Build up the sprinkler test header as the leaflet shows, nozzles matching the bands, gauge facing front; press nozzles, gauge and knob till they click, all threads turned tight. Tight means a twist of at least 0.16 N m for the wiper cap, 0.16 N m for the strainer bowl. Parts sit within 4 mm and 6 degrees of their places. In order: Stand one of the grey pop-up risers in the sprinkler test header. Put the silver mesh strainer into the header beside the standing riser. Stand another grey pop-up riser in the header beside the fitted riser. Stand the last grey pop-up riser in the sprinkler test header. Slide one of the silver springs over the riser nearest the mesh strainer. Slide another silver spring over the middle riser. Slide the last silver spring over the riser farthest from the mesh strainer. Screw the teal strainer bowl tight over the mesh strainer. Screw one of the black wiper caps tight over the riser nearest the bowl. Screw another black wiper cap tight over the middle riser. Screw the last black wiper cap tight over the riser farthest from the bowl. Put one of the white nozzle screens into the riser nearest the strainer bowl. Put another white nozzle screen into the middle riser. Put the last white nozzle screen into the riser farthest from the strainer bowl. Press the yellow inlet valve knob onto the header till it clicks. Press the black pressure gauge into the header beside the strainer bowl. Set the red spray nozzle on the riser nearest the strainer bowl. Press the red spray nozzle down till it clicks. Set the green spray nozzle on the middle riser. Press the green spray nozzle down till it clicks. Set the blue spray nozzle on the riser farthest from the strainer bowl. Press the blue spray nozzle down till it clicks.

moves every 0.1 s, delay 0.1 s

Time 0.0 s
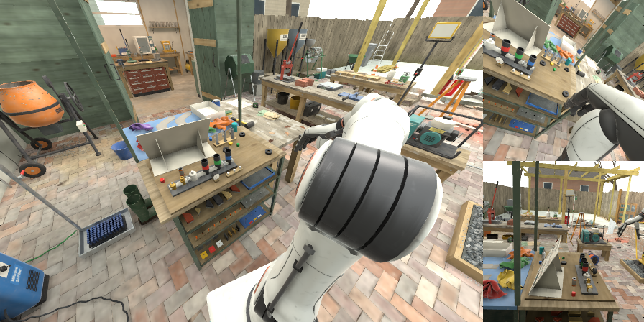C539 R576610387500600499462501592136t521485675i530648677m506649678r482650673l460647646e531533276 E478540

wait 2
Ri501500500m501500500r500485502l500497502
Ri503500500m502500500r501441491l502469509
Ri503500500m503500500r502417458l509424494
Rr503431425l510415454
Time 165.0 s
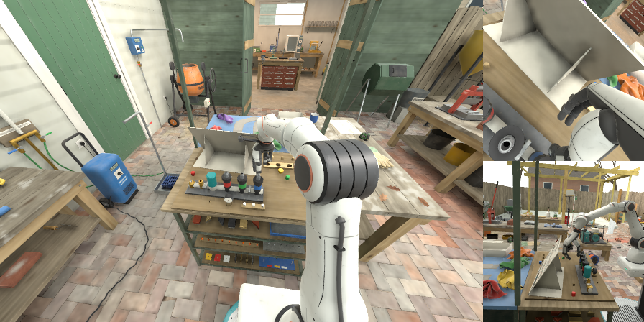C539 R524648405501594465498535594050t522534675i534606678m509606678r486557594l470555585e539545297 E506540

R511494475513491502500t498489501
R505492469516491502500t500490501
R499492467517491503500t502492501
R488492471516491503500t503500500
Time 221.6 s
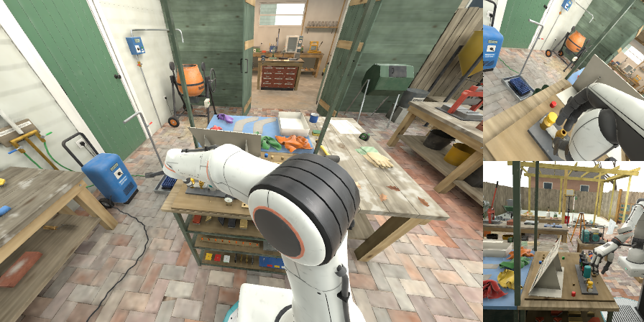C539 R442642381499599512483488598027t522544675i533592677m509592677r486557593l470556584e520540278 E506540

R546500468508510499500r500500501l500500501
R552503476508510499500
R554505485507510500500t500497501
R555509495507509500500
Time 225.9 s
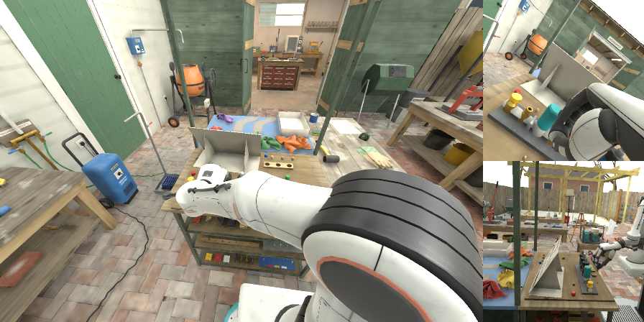C539 R464641376504594535507465593014t522548676i534584677m509583677r486558581l469558574e529535266 E506540

R463493531500502501500
R474496536500502501500r499502499
R488501535501501501500
R500505530
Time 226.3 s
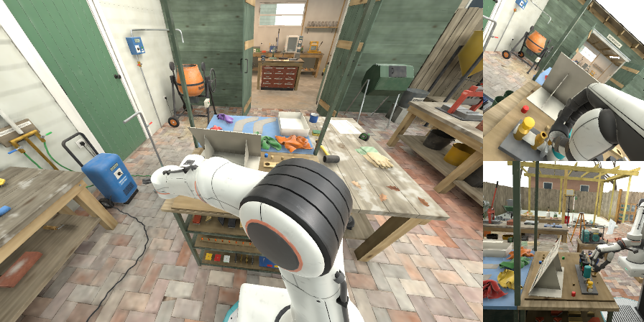C539 R447639388506594534511466593014t522548676i534584677m509583677r486560580l469559572e516540276 E506540

R504508519502500501500
R504508508
R503504501
hold
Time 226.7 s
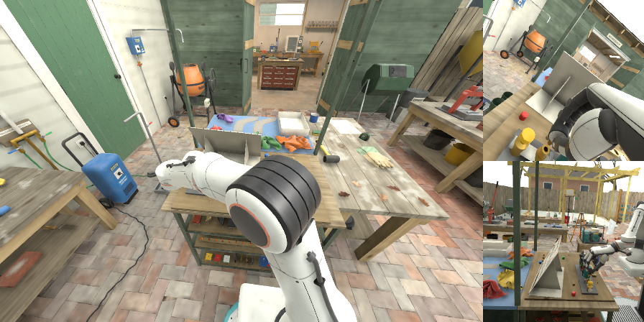C539 R447642397505594534511465593014t522548676i534584677m509583677r485561579l469559572e512544282 E506540

hold
hold
R501499500499500501500
R502500501493498502500
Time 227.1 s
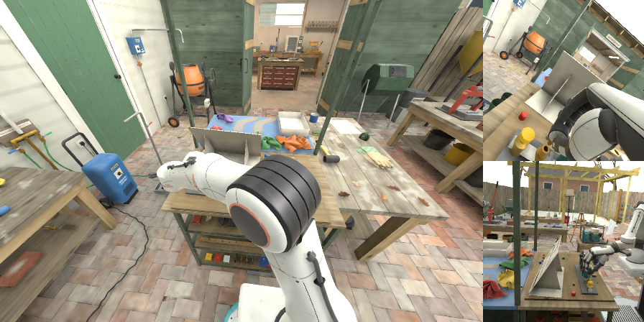C539 R447643397505594535511465593014t522548676i534584677m509583677r485561579l469559572e512544282 E506540

R503500502487496503500
R503500502490497503500
R501502500
R501504499
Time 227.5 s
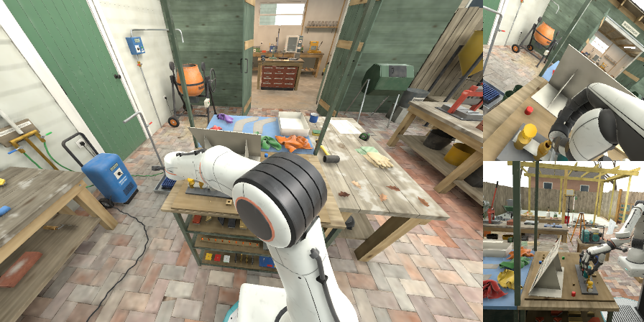C539 R447644397501597522509478597014t522548676i534584677m509583677r485561579l469559572e514543283 E506540

R501504499
R501504499
R501504499
R500504499
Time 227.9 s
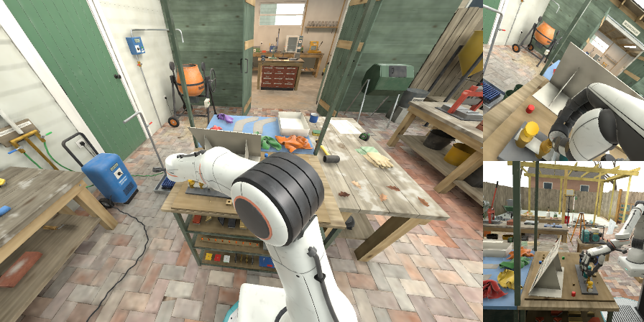C539 R447646397501597522509478597014t521548676i534584677m509583677r485561579l469559572e514544284 E506540

R501497499
hold
hold
hold
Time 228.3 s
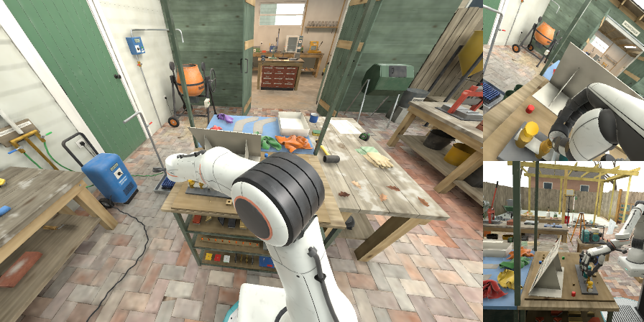C539 R447646397501597522509478597014t522548676i534584677m509583677r485561579l469559572e514544284 E506540

hold
hold
R500499499
R499499498
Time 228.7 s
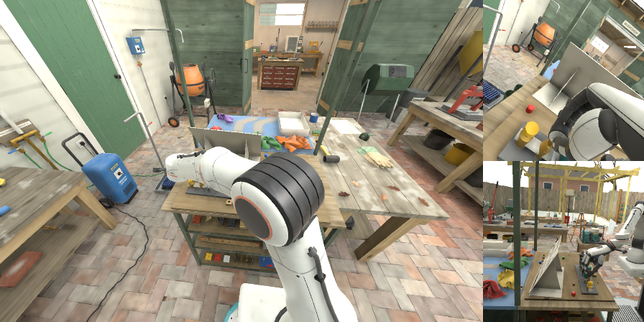C539 R447646397501597522509478597014t522548676i534584677m509583677r485561579l469559572e514544284 E506540

hold
R499500499
R500500501t506542481m498482491
R501499501
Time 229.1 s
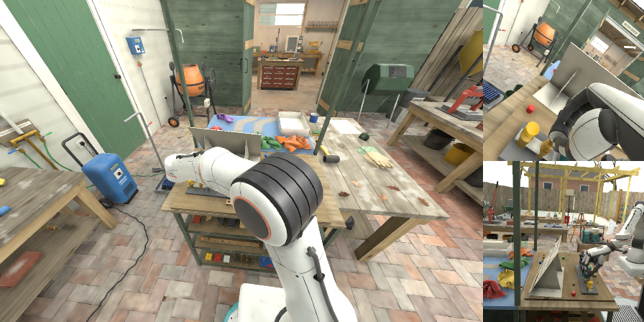C539 R447646397501597523509477597014t521548676i534584677m509583677r485561579l469559572e514544284 E506540

R503499501
R504499500
R503499498
R502498497
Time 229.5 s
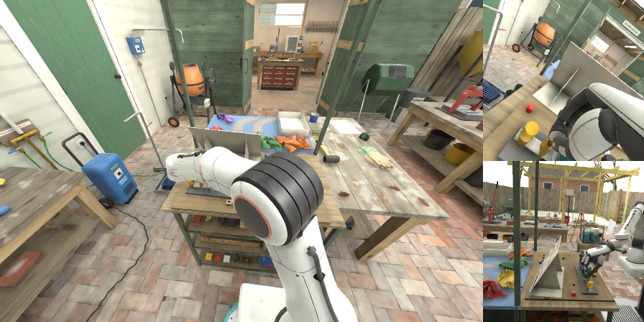C539 R448646398501597522509478597014t521548676i534584677m508583677r485561579l469559572e514544284 E506540

R500498497
R499499497
R499500498
R500502500
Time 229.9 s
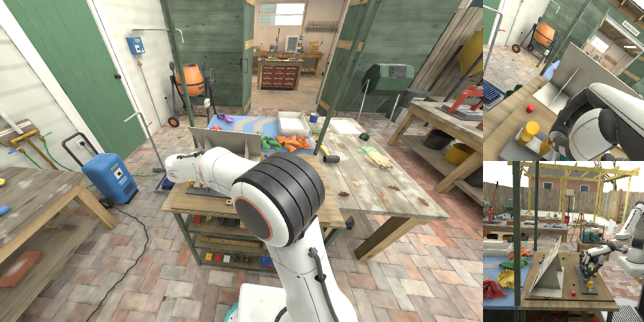C539 R447646397501597523509477597014t521548676i534584677m508583677r485561579l469559572e514544284 E506540

R501503500
hold
hold
hold
R501499500
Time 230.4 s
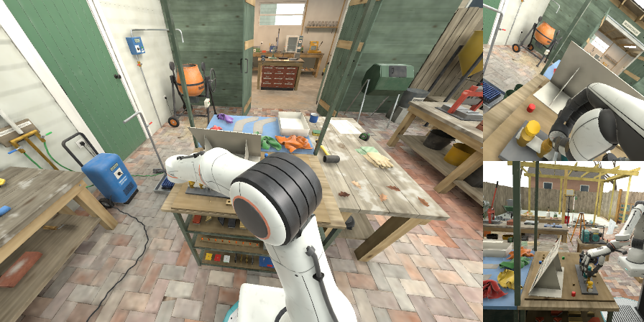C539 R447647397501597522509478597014t521548676i534584677m508583677r485561579l469559572e514544284 E506540

R501501500
R501502499
hold
R501500499
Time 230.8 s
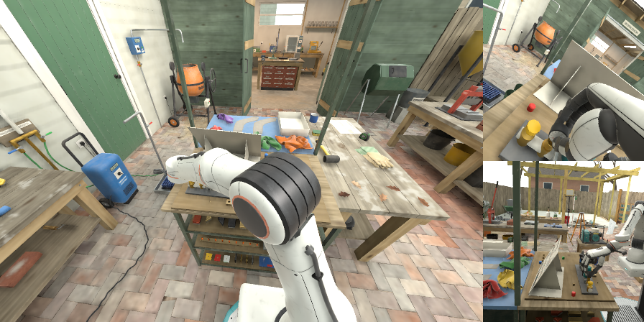C539 R447648397501597522509478597014t521548676i534584677m508583677r485561579l469559572e513544284 E506540

hold
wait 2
R501499499
R501501499
R501504499
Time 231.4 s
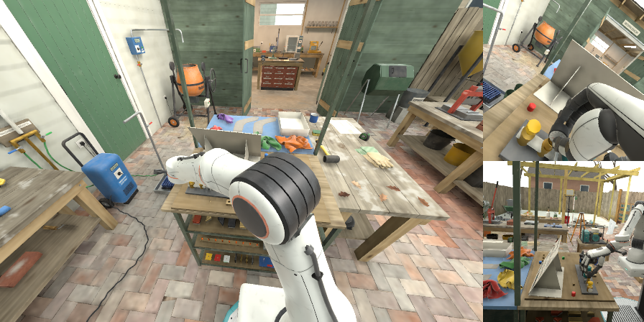C539 R447649397501597522509478597014t521548676i534584677m508583677r485561579l469559572e513544285 E506540

R501505499
R501507498
R502509498
R502510499
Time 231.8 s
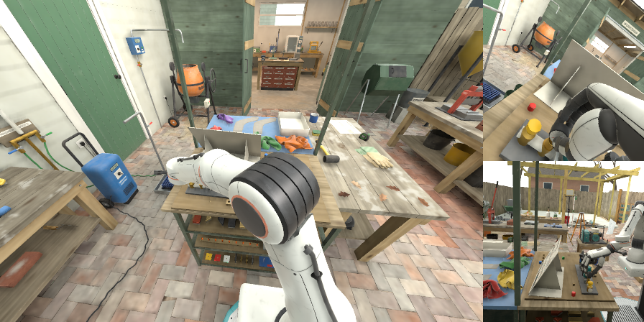C539 R447649397500597523509477597014t521548676i534584677m508583677r485561579l469559572e513545285 E506540

R502512499t506541482i496481493
R502514499t505540483m499480491
R503516499
R503517499
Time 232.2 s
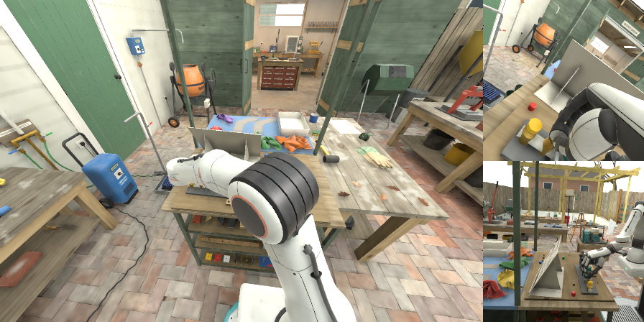C539 R447650398500597523509477597014t521549676i533585677m507583677r485561579l469559572e513545285 E506540

R503517499499500499500
hold
hold
R502508499t503524492i499488496m501487495
R500500499t500504499i500498499m500498499
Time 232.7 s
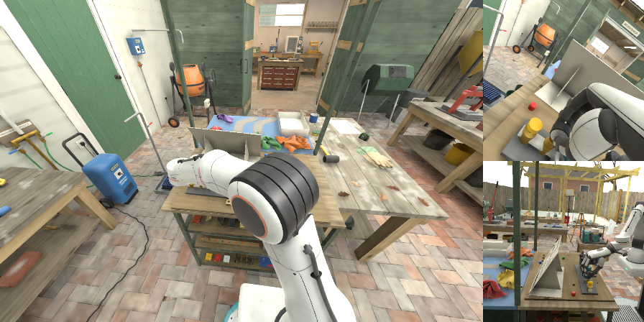C539 R447650397500597523508477597014t521550675i533586678m507584678r485561579l469559572e513545285 E506540

R500499499t500499500i500501500m499500500
R500498499t500499500i499501500m499501500
R501492499t500499500i499501500m500501500
R501484499t500498500i500502500m500502500
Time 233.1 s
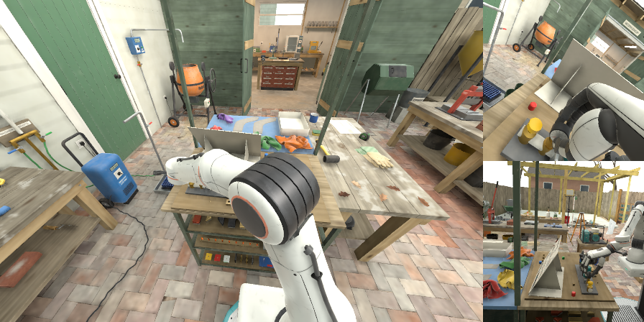C539 R447649397501598522509478597019t521547676i533588678m507586679r485561579l469559572e513544285 E506540

R501478499t500492500i500507500m500508499r500498503l501498503
R500477499t500490500i501508500m501509499r501496505l500498505
R497479499500501500500t501493501i501505500r500497509l501497508
R492482500499501500500i501501500m501502500r500499508
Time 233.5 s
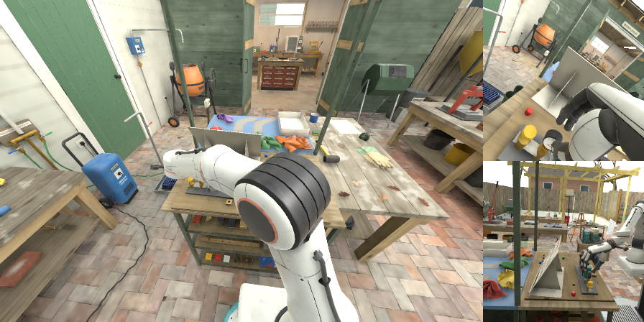C539 R447641397501597523509477597035t521539676i533595678m508594678r486558584l469557576e515543282 E506540

R482489504498501500500m501500500r500500506l501500504
R472497510497502500500l501500502
R466507519495503500500r500500503l501500502
R467514526494504501500l500500502
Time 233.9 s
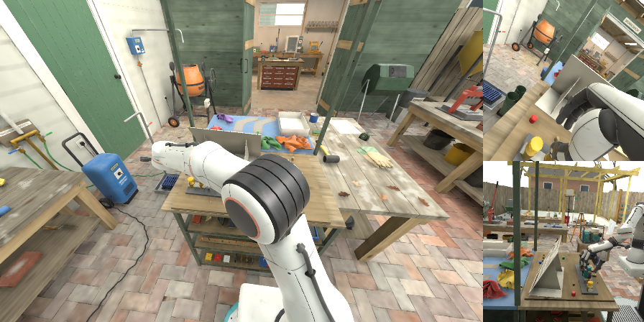C539 R437637400501598519512481598036t521537677i534595678m509595678r486558591l470556582e510546285 E506540

R475521534494505501500r500500502l500500502
R483524538494505501500
R492527540495504501500l501499501
R500526536496503502500
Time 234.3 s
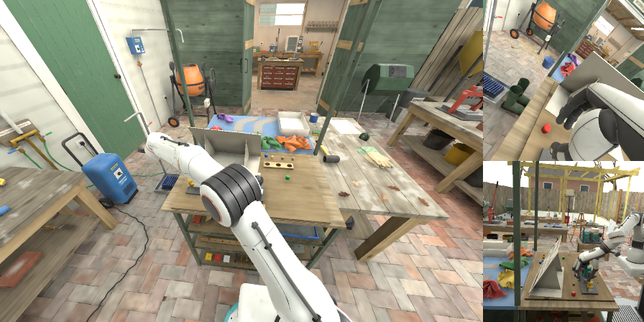C539 R427647414503600508519492598036t522537677i534595678m509595678r486558593l469556584e497564301 E506540

R505524528497503502500
R506521520499502501500
R503515511
R502508504501500501500
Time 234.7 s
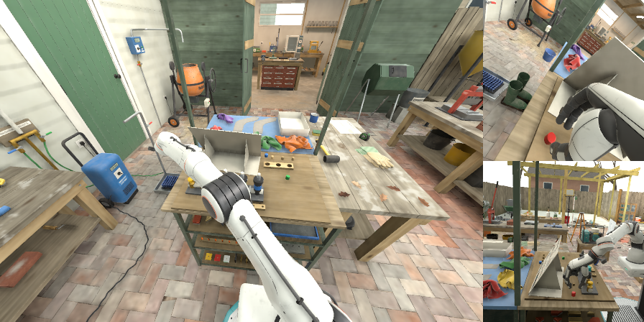C539 R428658425502600502522497597036t522537677i534595678m509595678r486557594l470555584e492580311 E506540

R502503501
hold
hold
R501499499
R501500499
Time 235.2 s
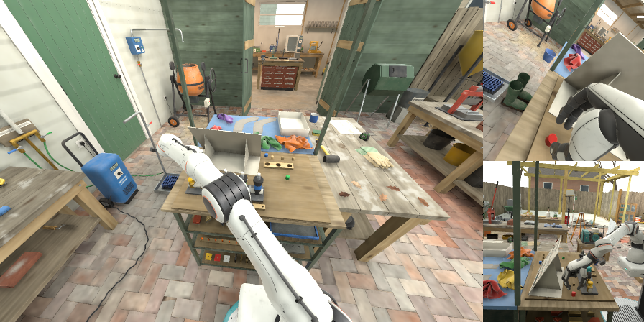C539 R428660426501600503522497597036t522537677i534595678m509595678r486557594l470555584e492581312 E506540

R500505497
R500510496
R500514497
R501516498
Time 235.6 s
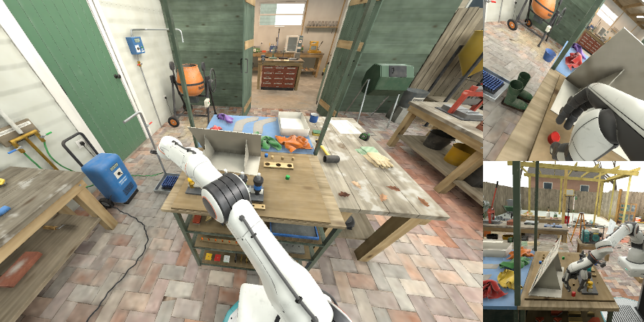C539 R428663425501600503522497597036t522537677i534595678m509595678r486557594l470555584e492582312 E506540

R501512498
R501506498
R501502499
hold
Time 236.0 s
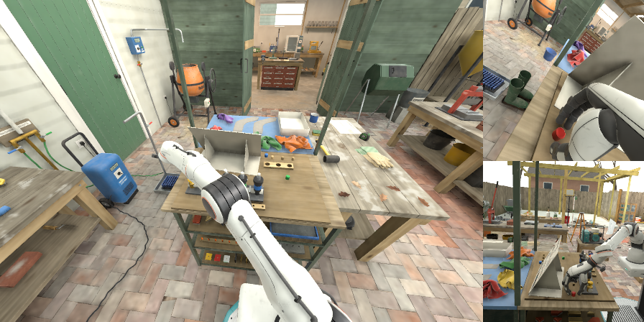C539 R428668425501600503522497597036t522537677i534595678m509595678r486557594l470555584e492583313 E506540

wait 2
R501499499t500504500i500497500m500498500
Rt500506500i500495500m500496500
Rt500506500i500495500m500496500
R501499499t500505500i500495500m500496500
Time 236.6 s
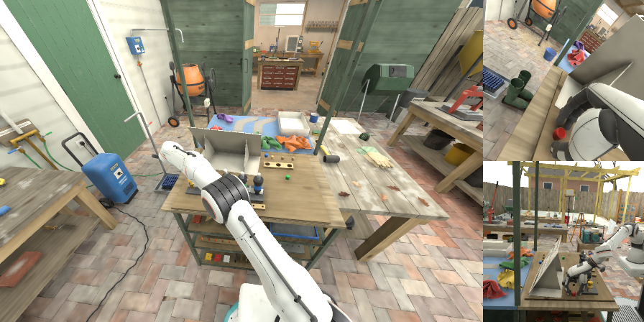C539 R428668425501600503522497597031t522541677i534592678m509593678r486557594l470555584e492583313 E506540

Rt500505500i500495500m500496500
Rt500505500i500495500m500496500
Rt500505500i500495500m500496500
Rt500502500i500499500m500496500
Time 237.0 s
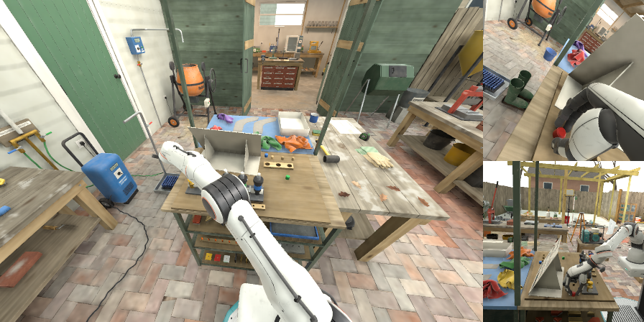C539 R428669425501600503522497597019t522547677i534586678m509588678r486557594l470555584e492583313 E506540

Rt500500499m500495500
R501498498t500507498i499496499m500498499r500500499
R502491498t501514496i499493498m500497498r500500496l501501497
R505482499t501515496m500497498l501501496
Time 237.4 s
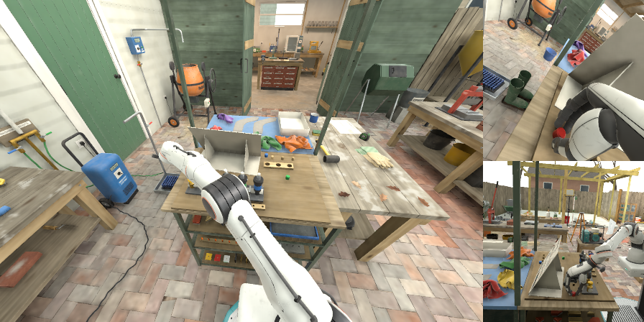C539 R428668425501600503522497597017t522547677i534585678m509585678r486557593l470555584e492583313 E506540

R514470498i499493498m500495498r500500496
R525465496r500500496l501501496
R533464493r500500496
R537464490t502512497r500501496l500501497
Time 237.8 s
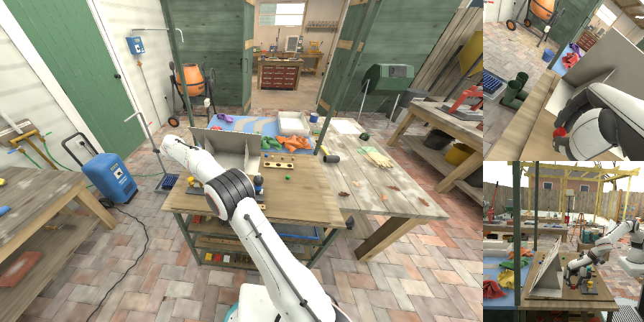C539 R433658424501600503522496597014t521549676i534584678m509586678r486557588l470556580e496574310 E506540

R539466487t502514496m499494497r500501496l500501497
R539467485t502515495i498492497m499493497r499501496l500501497
R539470482t502517495i498491497m499492497r499501496l500501497
R539471479m500493497l500501497
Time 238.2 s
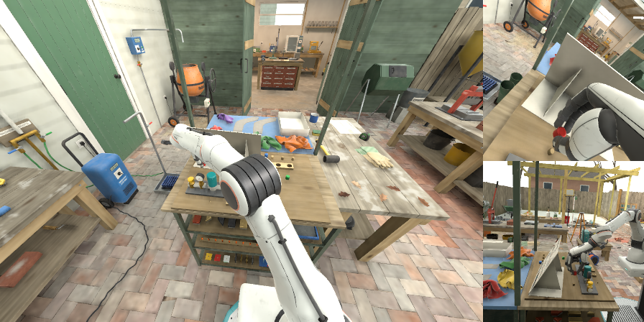C539 R449643420500600504522496597014t521550676i534584678m508585677r486558583l470558575e507557302 E506540

R539472477r500502498
R537473474r500502498l500501499
R536474471
R534476469
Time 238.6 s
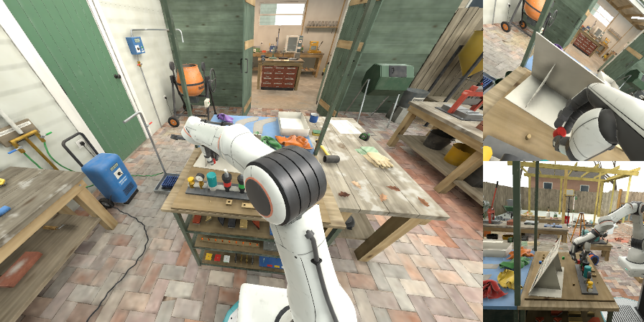C539 R466632410500600504522496597013t521550676i534584678m509585677r486560580l469559572e520544290 E506540

R530482469
R526487470
R519495476
R514501481
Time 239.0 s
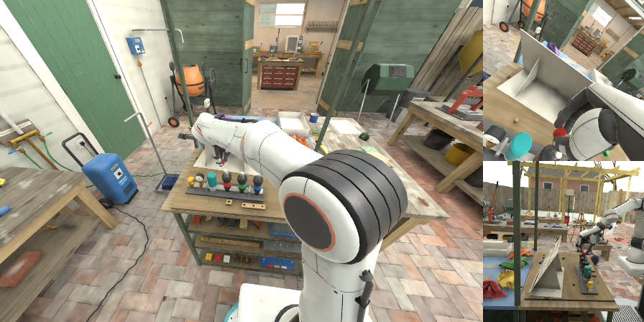C539 R479624397500600504522496597013t521550676i534584678m509585677r486560580l469560572e530537275 E506540

R507507490
R503507496t503514496m500494498r499501499
R501505499t502511497i498493498m500496498
hold
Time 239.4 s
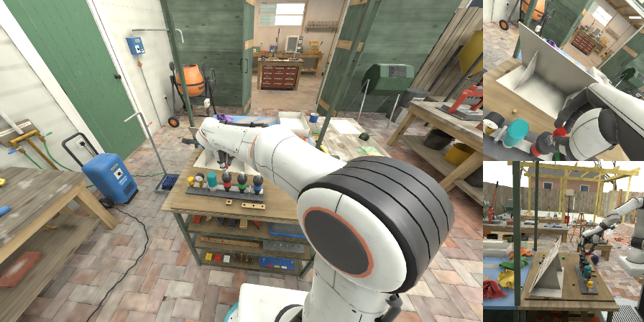C539 R482626392501600503522496597013t521550676i534584678m509585677r486561580l469560572e533535271 E506540

hold
hold
R501500499
R501502499
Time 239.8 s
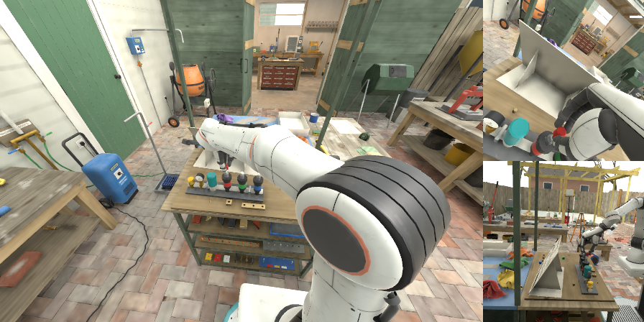C539 R482626392501600503522497597014t521550677i534585678m509586677r485561579l469560572e532535272 E506540

R501504498501500500500
R501499499500500500500
Rt502513496i499492497m500495498
R501500500500500500500
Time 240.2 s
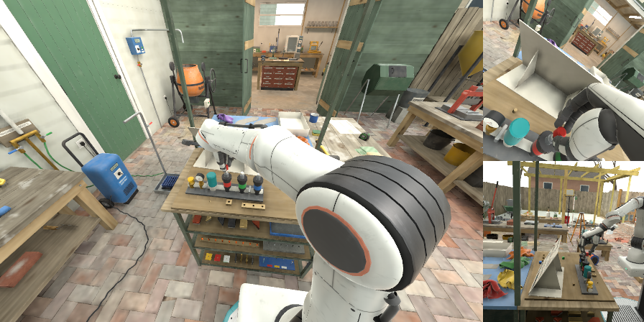C539 R482626392501600503522497597014t521550676i534585678m509586677r485561579l469560572e532535272 E506540

R501499499
hold
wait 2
R500499498t502511497
hold
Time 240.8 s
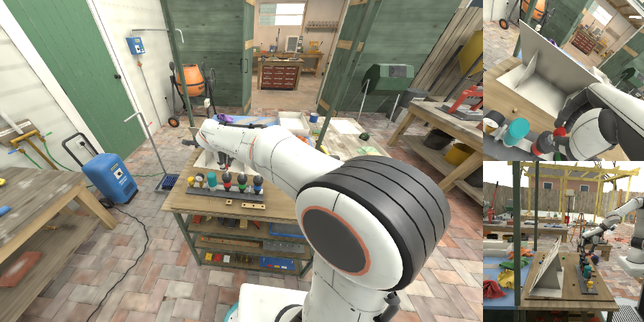C539 R482627392501600503522497597014t521550676i534584678m509586677r485561579l469560572e532535272 E506540

R500499499
R500500501
R501500501
R503499501
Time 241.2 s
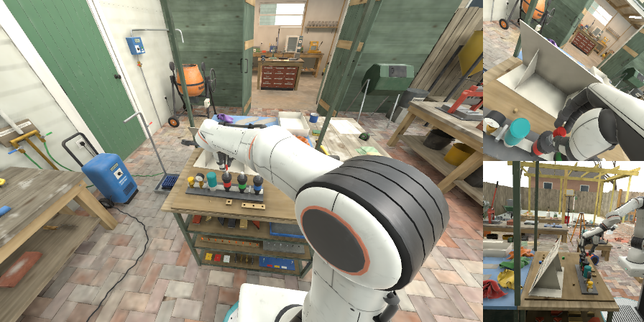C539 R482627392501600503522497597014t521550676i534584678m509586677r485561579l469560572e532535272 E506540

R504498500
R503499498
R502499496
R501499496
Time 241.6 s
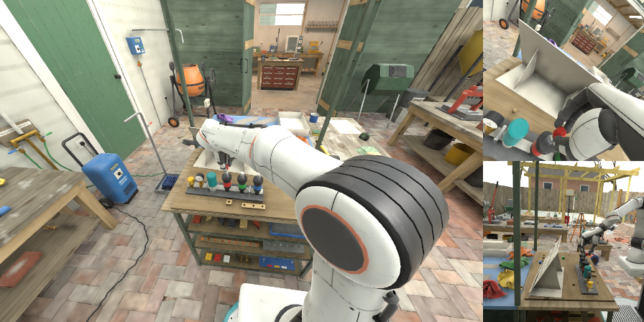C539 R483627392501600503522497597014t521550676i534584678m509586677r485561579l469560572e532535272 E506540

R499499497
R498500499
R499500500
R502502501
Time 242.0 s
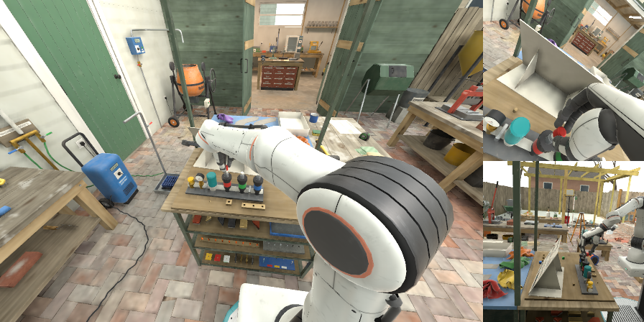C539 R482627392501600503522496597014t521550676i534584678m509586677r485561579l469560572e532535272 E506540

hold
hold
R501499499
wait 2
R501501499
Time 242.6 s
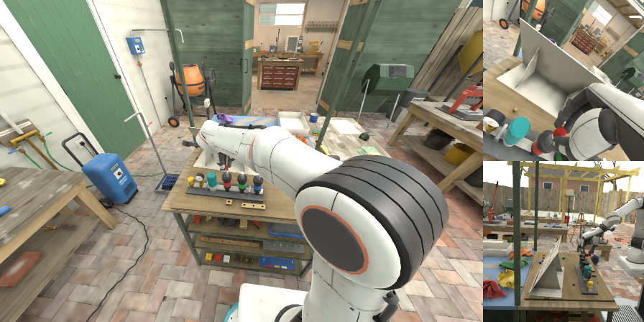C539 R482628392501600503522497597014t521550676i534584678m509586677r485561579l469560572e532535272 E506540

R501503499
R501504499
R501504499
R501504499
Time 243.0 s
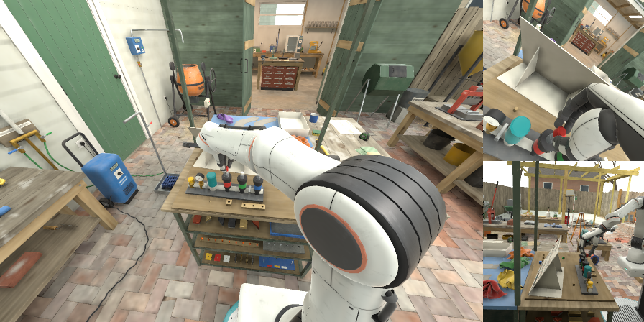C539 R482629392501600503522497597014t521550676i534584678m509586677r485561579l469560572e532535272 E506540

R501504500
R501503500
hold
hold
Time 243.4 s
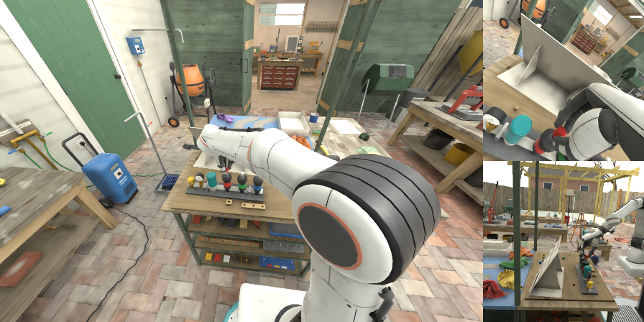C539 R482631392501600503522497597014t521550676i534584678m509585677r485561579l469560572e532536273 E506540

hold
R501500499t503518494i497489496m500493497r500500501
R501502499t503521493i497487496m500491497
R501504499r500501500
R501505499
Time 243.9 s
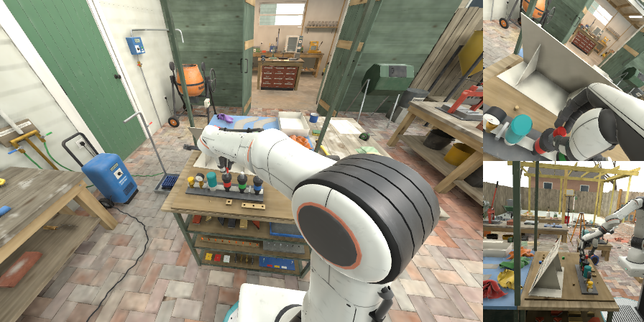C539 R482632392501600503522496597013t522550676i534584678m509585677r485561580l469560572e532536273 E506540

R501506498t504523492i498487495m499491496
R501507498t504526491i497485495m499489496r500500499
R502509498t504529489i497484494m499488495
R502510498t505530489i496483494m500488495
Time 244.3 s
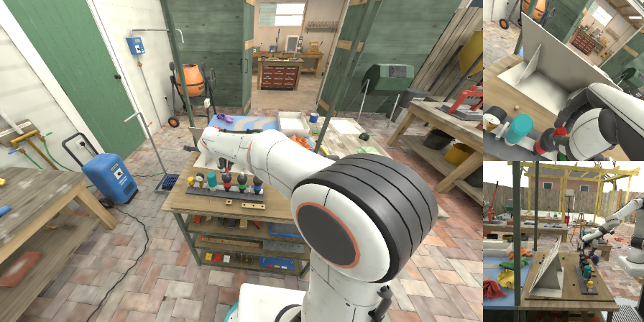C539 R482633393501600504522496597012t521551676i534584678m508584677r486561580l469560572e531536273 E506540

R502510498
R502510498t505529489
hold
hold
R501503498t503520493i498487496m500492497
